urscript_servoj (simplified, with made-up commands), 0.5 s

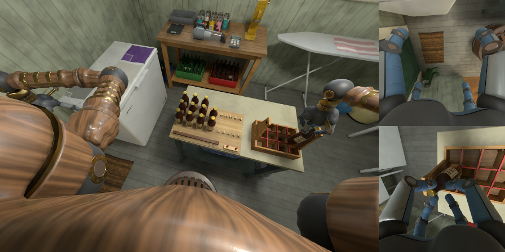R joints 77 95 -112 109 73 -84 -6, 542 -603 234, -9 -36 -93, 74 60 -30, 38, tips 0 -31 178, 26 0 178, 0 26 178, -28 2 177. L joints 19 69 84 97 -70 -98 13, 334 810 237, -1 0 -100, 61 -80 0, 195, tips 0 110 179, 110 0 179, 0 -110 179, -110 0 179. Torso joints 454. Base. Camera 100 12 879, 45 9 -89, 19 -98 0
right: servoj([1.3457, 1.6647, -1.9539, 1.9109, 1.2682, -1.4579, -0.0973])
right: rq_move(205)
right: set_thumb([0.000, -0.031, 0.178])
right: set_index([0.026, 0.000, 0.178])
right: set_middle([0.000, 0.026, 0.178])
right: set_ring([-0.028, 0.002, 0.177])
left: servoj([0.3394, 1.2127, 1.4716, 1.6935, -1.2271, -1.7071, 0.2299])
left: rq_move(0)
left: set_thumb([0.000, 0.110, 0.179])
left: set_index([0.110, 0.000, 0.179])
left: set_middle([0.000, -0.110, 0.179])
left: set_ring([-0.110, 0.000, 0.179])
set_torso([0.454])
set_base([0.000, 0.000, 0.0000])

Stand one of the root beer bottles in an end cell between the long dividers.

right: servoj([1.3442, 1.6607, -1.9791, 1.9590, 1.1696, -1.4490, -0.0186])
right: rq_move(187)
right: set_thumb([0.000, -0.036, 0.178])
right: set_index([0.036, 0.000, 0.179])
right: set_middle([0.000, 0.036, 0.179])
right: set_ring([-0.038, -0.001, 0.179])
left: servoj([0.3390, 1.2125, 1.4718, 1.6929, -1.2269, -1.7065, 0.2308])
set_base([0.000, 0.000, 0.0002])
